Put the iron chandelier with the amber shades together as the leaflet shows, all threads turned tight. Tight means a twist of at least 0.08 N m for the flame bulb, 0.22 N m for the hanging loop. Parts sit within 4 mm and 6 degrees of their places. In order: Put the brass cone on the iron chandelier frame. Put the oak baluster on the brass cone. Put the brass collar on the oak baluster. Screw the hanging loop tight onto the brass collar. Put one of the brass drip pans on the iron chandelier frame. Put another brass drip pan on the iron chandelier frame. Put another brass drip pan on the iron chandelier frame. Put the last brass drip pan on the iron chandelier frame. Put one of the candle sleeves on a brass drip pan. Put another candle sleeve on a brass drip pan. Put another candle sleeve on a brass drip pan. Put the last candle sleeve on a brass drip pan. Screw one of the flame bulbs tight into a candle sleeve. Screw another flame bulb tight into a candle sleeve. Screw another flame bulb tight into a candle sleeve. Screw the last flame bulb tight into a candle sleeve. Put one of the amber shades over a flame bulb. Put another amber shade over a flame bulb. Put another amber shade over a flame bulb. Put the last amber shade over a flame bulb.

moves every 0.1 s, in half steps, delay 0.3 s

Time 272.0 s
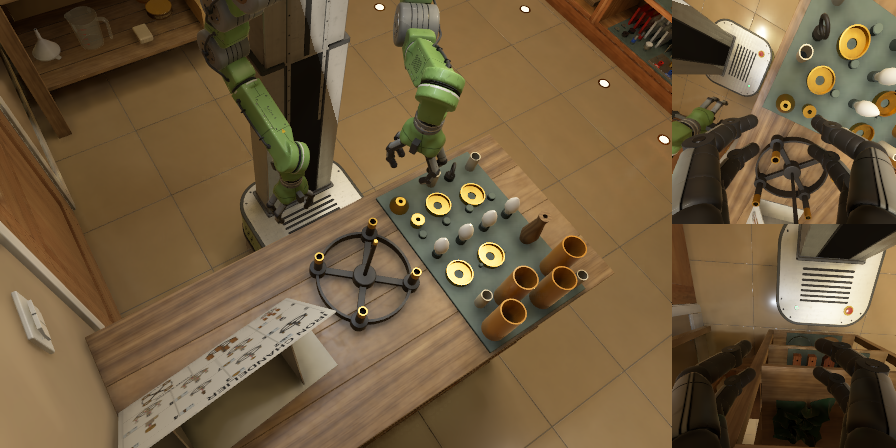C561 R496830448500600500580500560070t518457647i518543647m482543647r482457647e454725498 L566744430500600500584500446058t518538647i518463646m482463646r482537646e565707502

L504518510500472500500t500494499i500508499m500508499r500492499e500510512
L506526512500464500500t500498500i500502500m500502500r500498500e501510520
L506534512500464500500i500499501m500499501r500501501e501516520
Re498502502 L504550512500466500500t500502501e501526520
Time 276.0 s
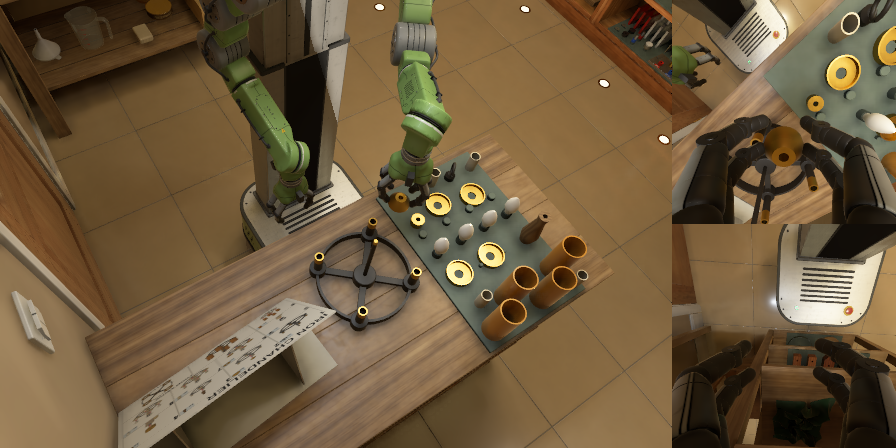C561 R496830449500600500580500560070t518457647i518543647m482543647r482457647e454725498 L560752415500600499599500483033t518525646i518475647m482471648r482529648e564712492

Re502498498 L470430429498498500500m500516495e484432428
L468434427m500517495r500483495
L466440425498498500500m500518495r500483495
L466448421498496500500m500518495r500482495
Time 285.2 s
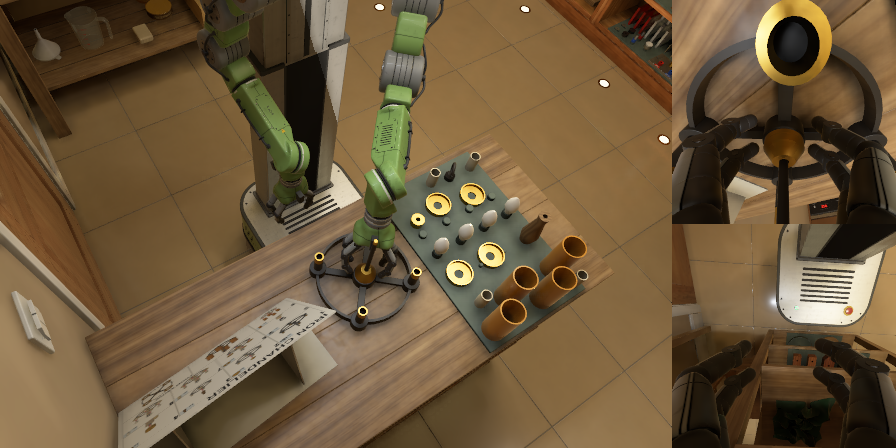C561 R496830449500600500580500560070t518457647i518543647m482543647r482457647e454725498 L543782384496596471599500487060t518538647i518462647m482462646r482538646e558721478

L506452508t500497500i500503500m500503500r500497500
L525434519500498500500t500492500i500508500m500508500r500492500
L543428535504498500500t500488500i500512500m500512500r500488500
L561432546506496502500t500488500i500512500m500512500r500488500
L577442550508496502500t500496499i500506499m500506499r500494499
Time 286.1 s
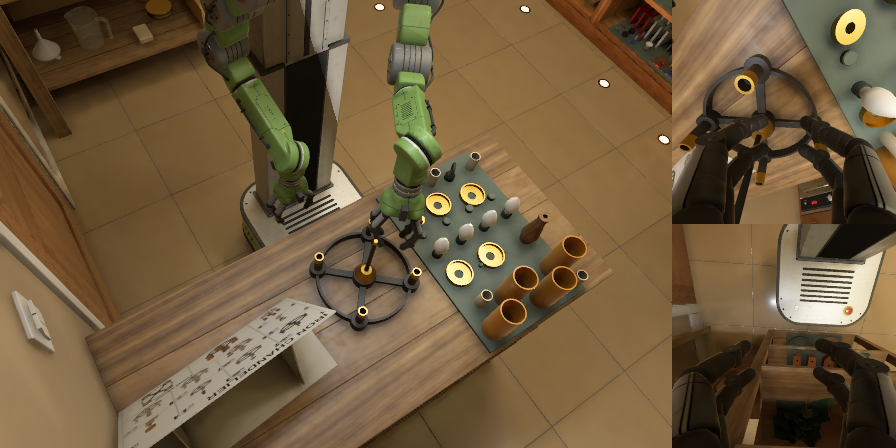C561 R496830449500600500580500560070t518457647i518543647m482543647r482457647e454725498 L558761394496596474600501490033t518525646i518475646m482475646r482525646e563720484

L601468523512494498500
Re500502500 L603470519510494500500m500494502e534466485
L604470513510494500500
L604470511510494498500
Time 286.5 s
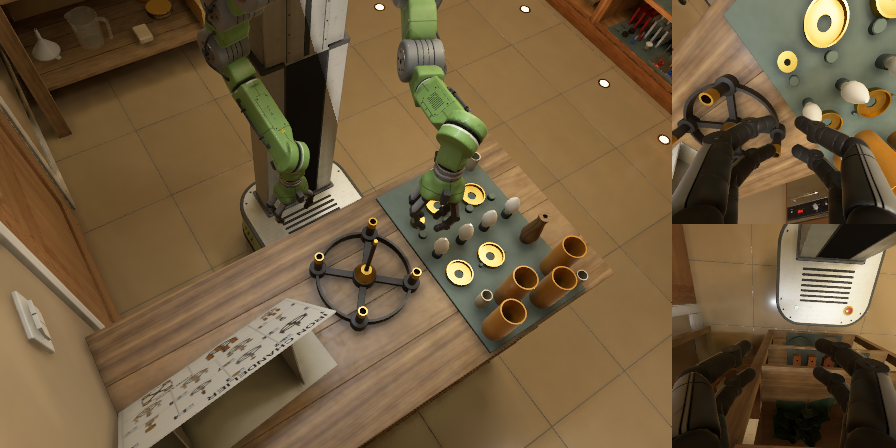C561 R496830449500600500580500560070t518457647i518543647m482543647r482457647e454725498 L578754401497598481600502495022t518520646i518482646m482482645r482519645e569718486

L604472509508494498500
L604476507508494498500
L604478505510494498500
L604482507510494498500
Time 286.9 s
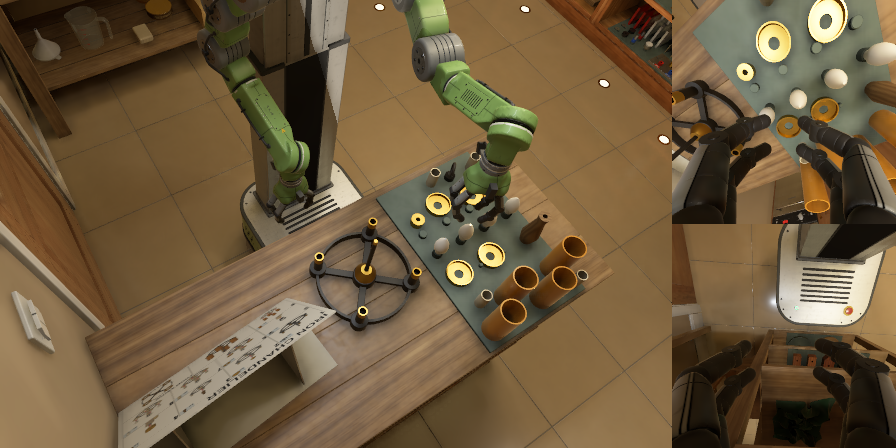C561 R496830449500600500580500560070t518457647i518543647m482543647r482457647e454725498 L601748404498599487600502499029t518522646i518477647m482478647r482523647e577711482

L604488509508494498500
L604496511508494498500
L600510513508494498500
L592524516506494498500
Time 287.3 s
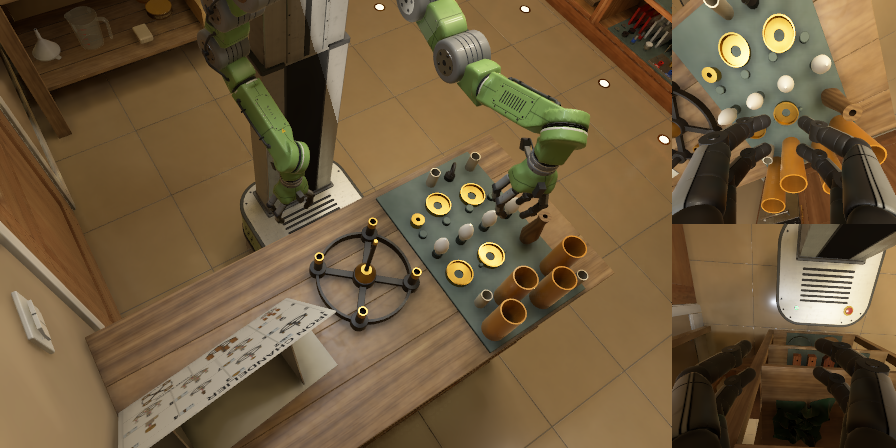C561 R496830449500600500580500560070t518457647i518543647m482543647r482457647e454725498 L624744406498600494600502504029t518522646i518477647m482478647r482523647e588703475

L562536512504496496500
L532538509
L510526504
hold
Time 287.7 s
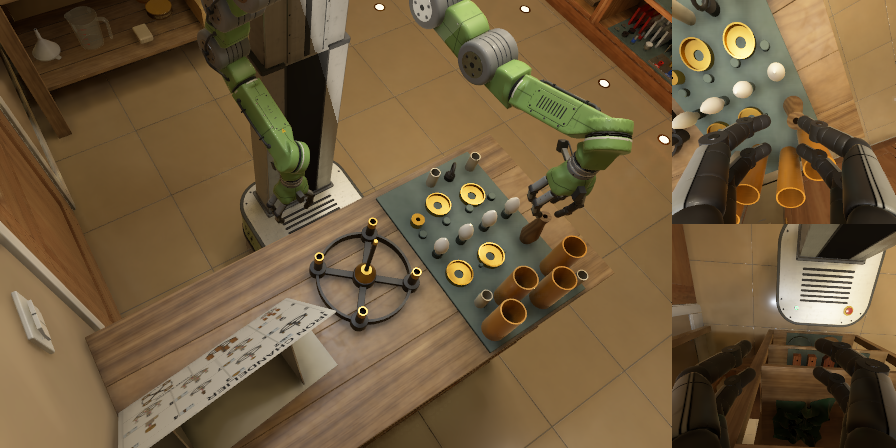C561 R496830449500600500580500560070t518457647i518543647m482543647r482457647e454725498 L645747409499600500600502508029t518522646i518477647m482478647r482523647e599697471

hold
hold
hold
hold
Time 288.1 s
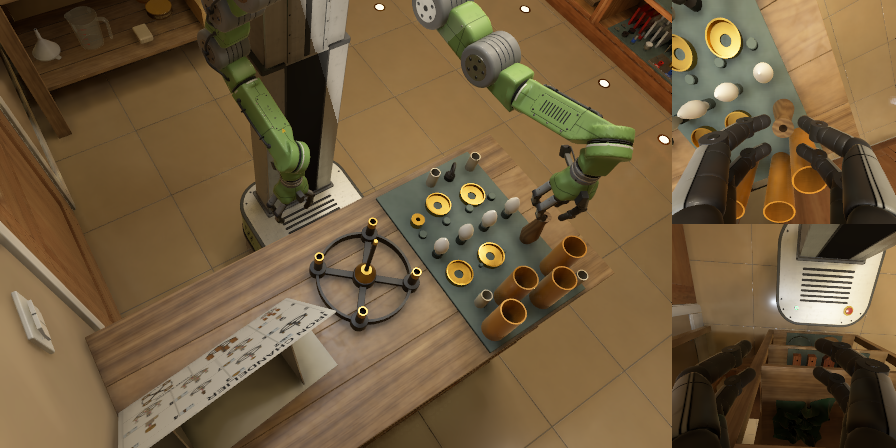C561 R496830449500600500580500560070t518457647i518543647m482543647r482457647e454725498 L647752409500600500600500508029t518522646i518477647m482478647r482523647e601698470

L498512502500514500500
L498528502500524500500
L498554502500520500500
L500572500
L498570500
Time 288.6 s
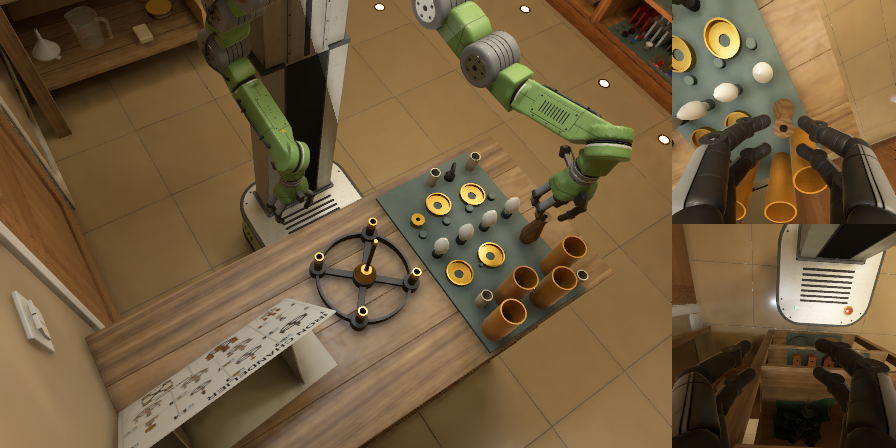C561 R496830449500600500580500560070t518457647i518543647m482543647r482457647e454725498 L647753409500600500600500504029t518522646i518477647m482478647r482523647e601699471

L498554502498500500500t500498500i500503500m500503500r500497500
L498532502t500495500i500505500m500505500r500495500
L500512502i500505500r500495500
Lt500495500i500505500m500505500r500495500
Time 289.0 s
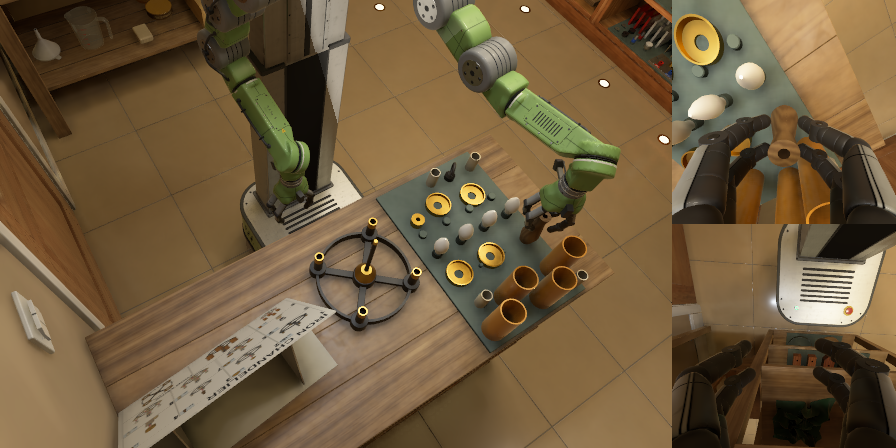C561 R496830449500600500580500560070t518457647i518543647m482543647r482457647e454725498 L647766409500600501600500495029t518522646i518477647m482477647r482523647e601703470

Lt500495500i500505500m500505500r500495500
Li500505500m500505500r500495500
Lt500495500i500506500m500505500r500495500
Lt500495500i500501500m500505500r500499500
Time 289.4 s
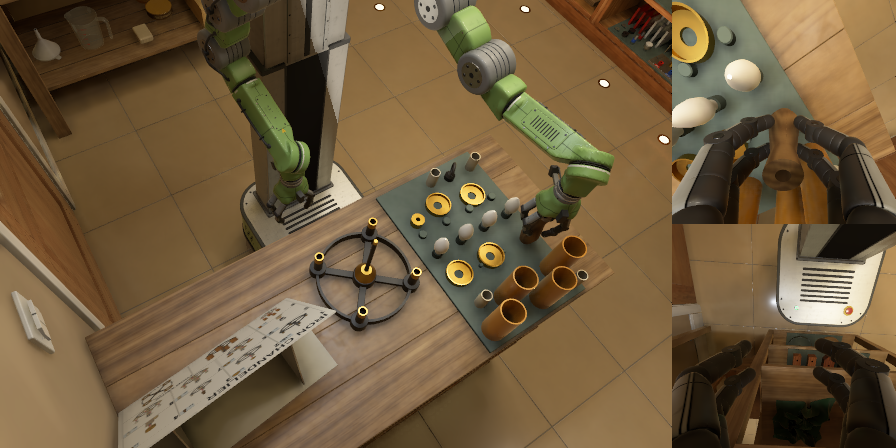C561 R496830449500600500580500560070t518457647i518543647m482543647r482457647e454725498 L647771409499600500600501495019t518517646i518482647m482482647r482518647e601704471

Lt500499500i500503499m500502499r500497499
Lt500497498i500508497m500507497r500492497
L498500502t500496497i500510496m500508496r500491496
Lt500496498m500507497
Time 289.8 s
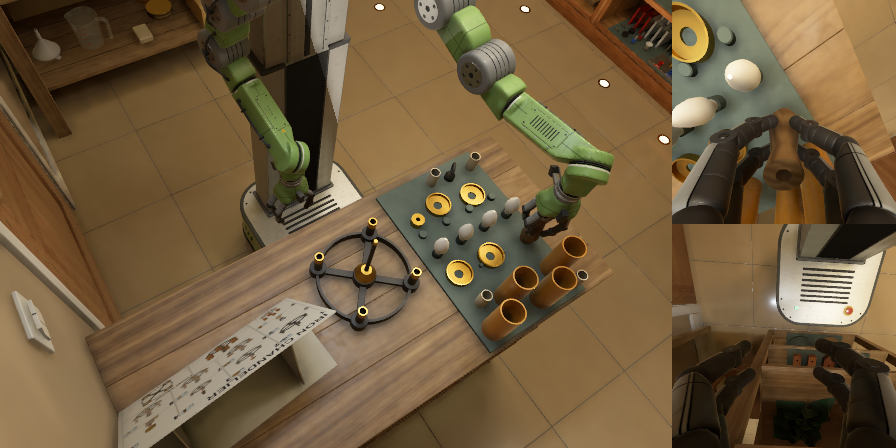C561 R496830449500600500580500560070t518457647i518543647m482543647r482457647e454725498 L647770409500600500600500495011t518512647i518486647m482486647r482515647e601704471

Li500507497
L498498502
Lr500493498
hold
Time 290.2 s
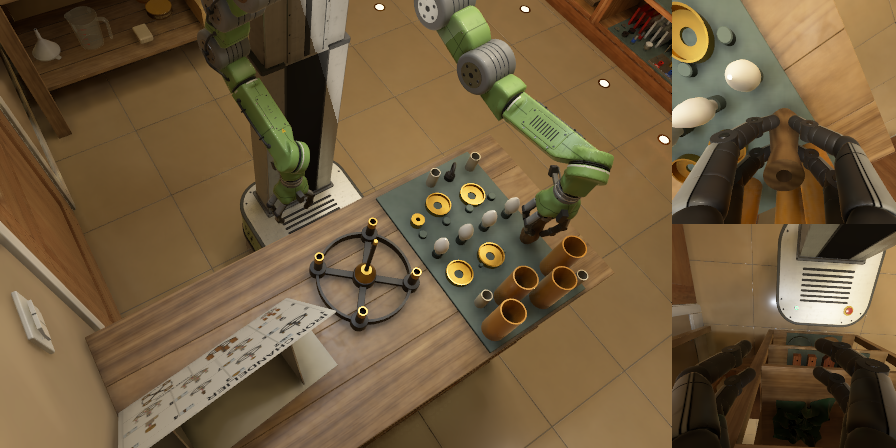C561 R496830449500600500580500560070t518457647i518543647m482543647r482457647e454725498 L647771409500600500600500495009t519512646i518487647m482488646r482513646e601704471

L498498502
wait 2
L496474500
L492450500
L474430493500494500500
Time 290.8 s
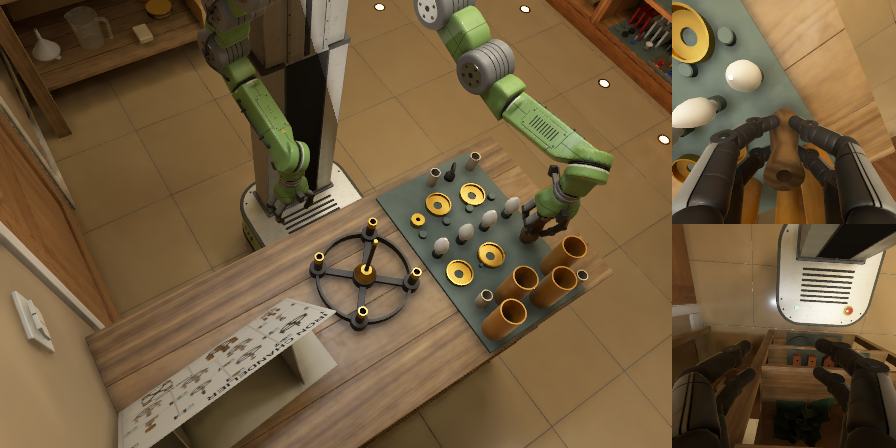C561 R496830449500600500580500560070t518457647i518543647m482543647r482457647e454725498 L647771409500600500600500495009t519512646i518487646m482488646r482514647e601705471

L452420487500488500500
L431420480500482500500
L417430476502478500500
L411440472502474502500
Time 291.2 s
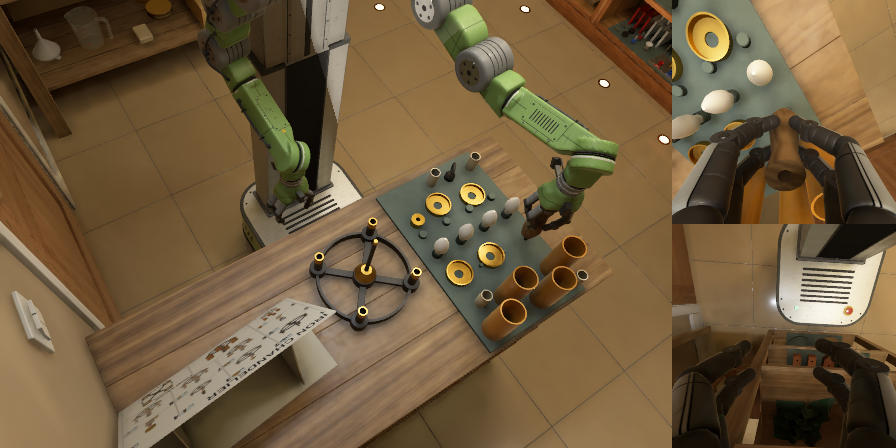C561 R496830449500600500580500560070t518457647i518543647m482543647r482457647e454725498 L643760408500600499600500498009t519512646i518488646m482488646r482514647e600703471

L409444470502472502500
L409446470500470502500
L407448472500470502500
Re500502500 L405450472502472502500e462468481
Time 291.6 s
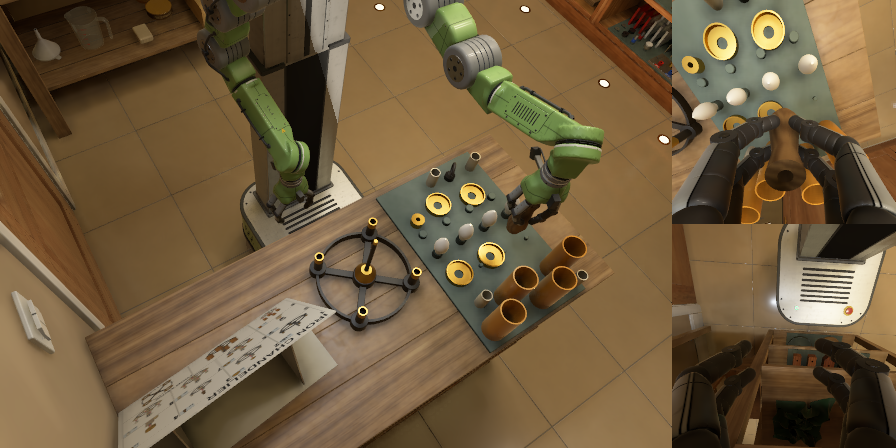C561 R496830449500600500580500560070t518457647i518543647m482543647r482457647e454725498 L626745402500600499599500515009t519512646i518488646m482488646r482514647e592701470

Re500504500 L405452470502472502500e462458481
Re500504500 L405454470500470500500e462452483
Re498502500 L405454472500470500500e460450485
Re500502500 L405454472500470502500e462450481
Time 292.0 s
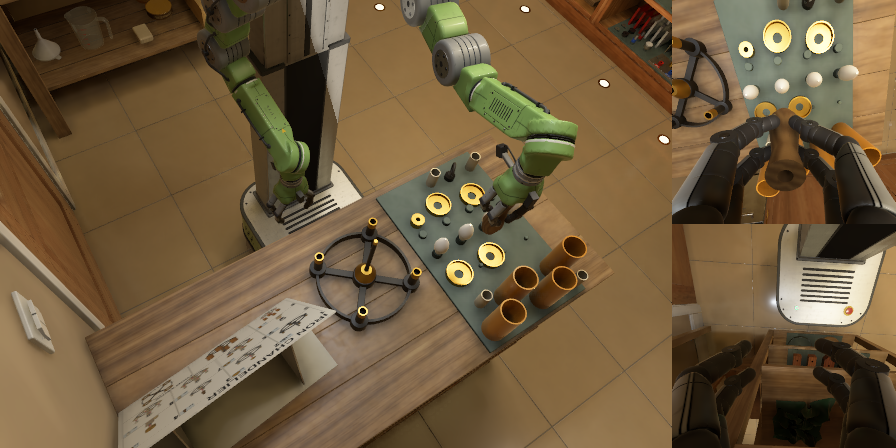C561 R496830449500600500580500560070t518457647i518543647m482543647r482457647e454725498 L607735395500600500593500536009t519512646i518488646m482488646r482514647e584696466

L405456472500470502500e461456477
Re502498498 L405458470500472502500e459460475
Re502502500 L405462470498472500500e459462475
L403464472498470500500e457466471
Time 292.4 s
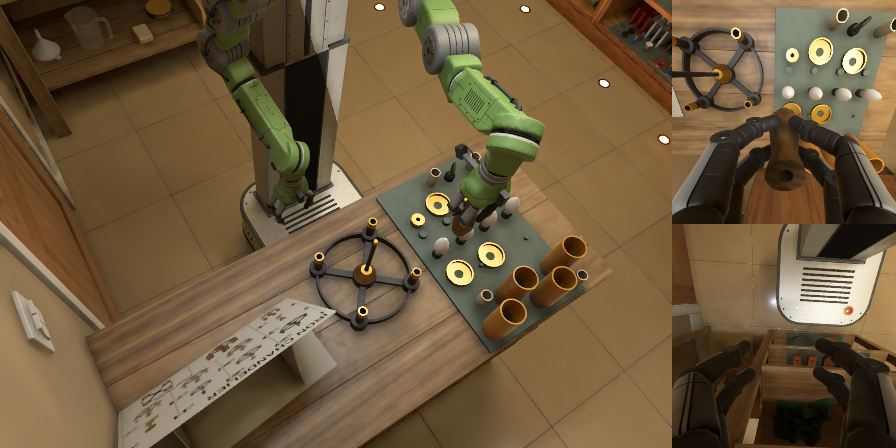C561 R496830448500600499580500560070t518457647i518543647m482543647r482457647e454726498 L589726390500600500584500554009t519512646i518488646m482488646r482514647e575686462

L401466473498468502500m500505499r500492497e455472469
L401478473498468502500
L409494474500472500500
L436512482500482500500
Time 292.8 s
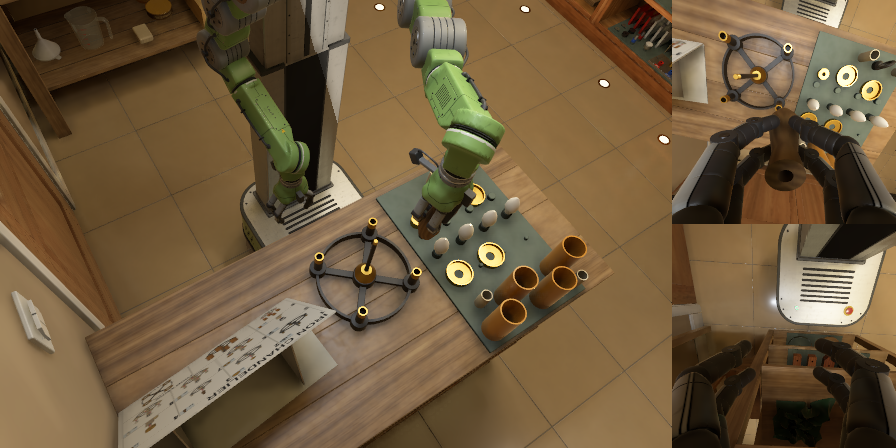C561 R496830449500600500580500560070t518457647i518543647m482543647r482457647e454726498 L565717382501600500568500573009t519512646i518488646m482488646r482514647e566677457

L464528491498492502500
L488522498
L498508502
hold
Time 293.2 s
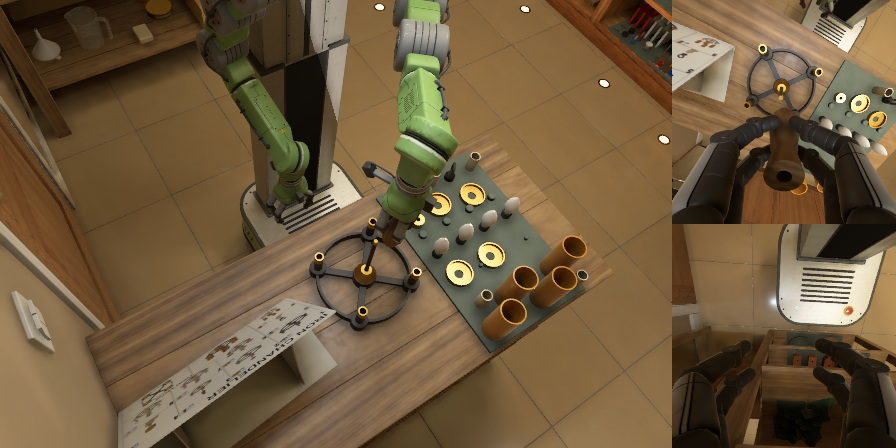C561 R496830448500600500580500560070t518457647i518543647m482543647r482457647e454726498 L548718376501600501554499584008t519512646i518488646m482488647r482513647e557675450

hold
hold
hold
L490500510498500498500
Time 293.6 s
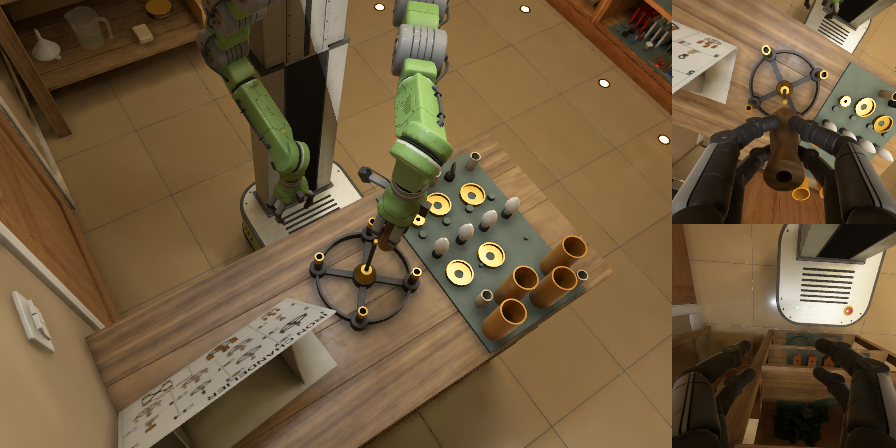C561 R496830448500600500580500560070t518457647i518543647m482543647r482457647e454726498 L547720376500600500554500584008t519512646i518488646m482488647r482513647e556678450

L482502516
L479504521498500498500
L480504519
L486502512
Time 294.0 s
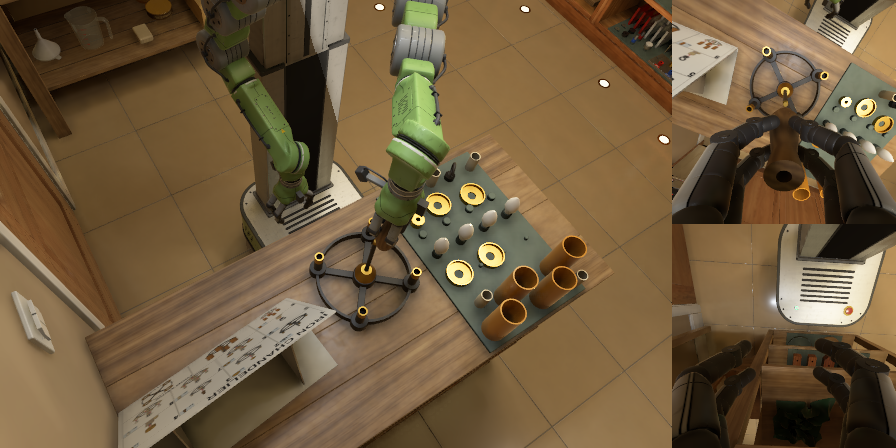C561 R496830448500600500580500560070t518457647i518543647m482543647r482457647e454726498 L546720376501600499554500584008t519512646i518488646m482488647r482513647e556678450

hold
L502500502
hold
Li501506498m501506498r501492497
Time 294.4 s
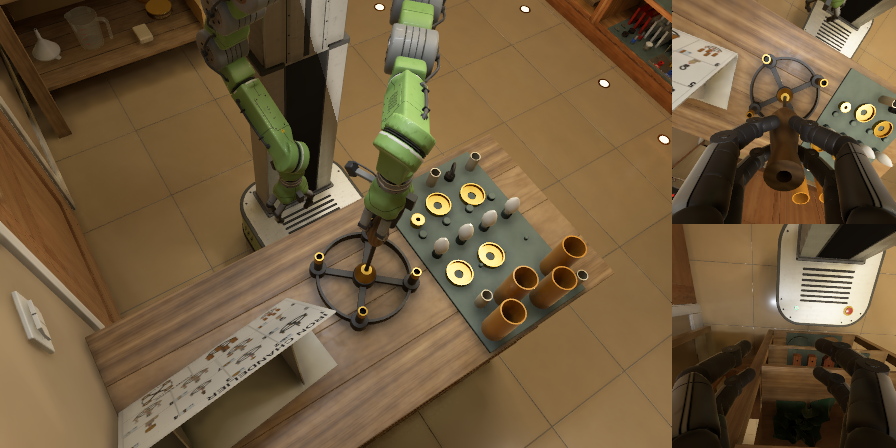C561 R496830449500600500580500560070t518457647i518543647m482543647r482457647e454726498 L542721379501600498554501584008t519512646i518488646m482488647r482513647e554681453

hold
hold
L502498506
hold
hold
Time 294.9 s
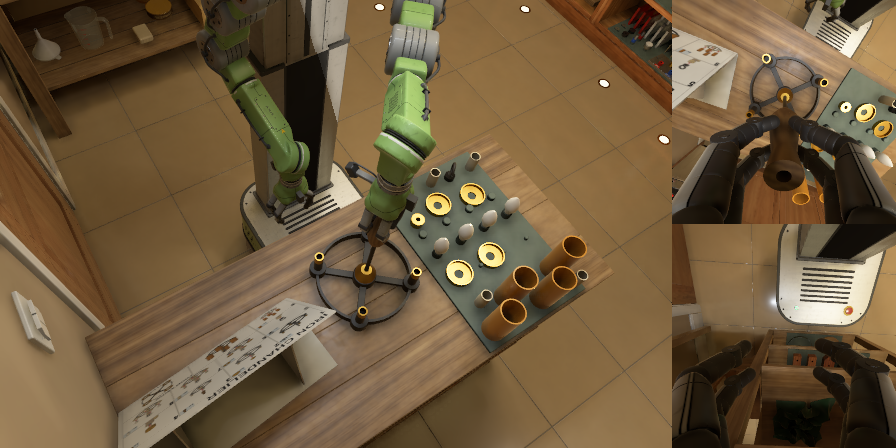C561 R496830448500600500580500560070t518457647i518543647m482543647r482457647e454726498 L542721379501600499554500584009t519512646i518487646m482488646r482513647e554681453

hold
hold
L500502502
L500506502500500498500
L500506504
